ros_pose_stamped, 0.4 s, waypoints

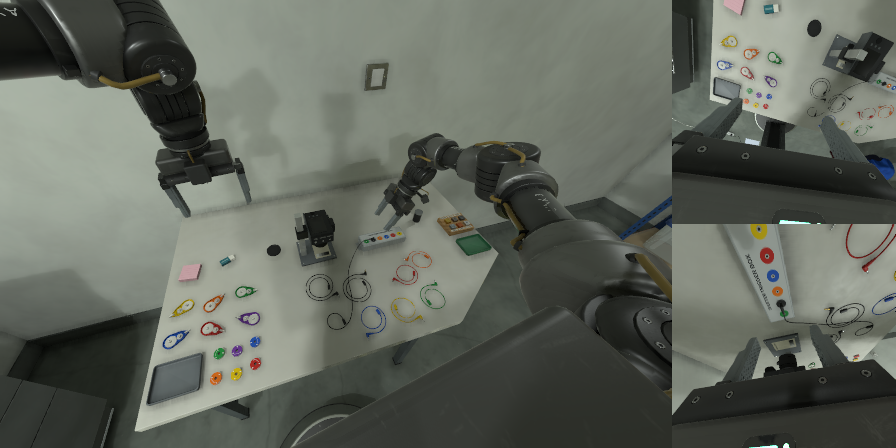R 610 -418 136, 5 46 -89, -99 12 0, 70. L 561 52 410, 0 0 -100, 0 -100 0, 110. Camera 124 -32 728, 64 -27 -72, -39 -92 0
right_pose: {position: {x: 0.6102, y: -0.4176, z: 0.1360}, orientation: {x: -0.646, y: 0.725, z: 0.158, w: 0.179}}
right_gripper: {position: 0.0699}
left_pose: {position: {x: 0.5614, y: 0.0518, z: 0.4097}, orientation: {x: -1.000, y: 0.000, z: 0.000, w: 0.000}}
left_gripper: {position: 0.1100}

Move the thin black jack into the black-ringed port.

right_pose: {position: {x: 0.6096, y: -0.4197, z: 0.1477}, orientation: {x: -0.646, y: 0.725, z: 0.159, w: 0.178}}
left_pose: {position: {x: 0.5618, y: 0.0520, z: 0.4094}, orientation: {x: -1.000, y: 0.000, z: 0.000, w: 0.000}}
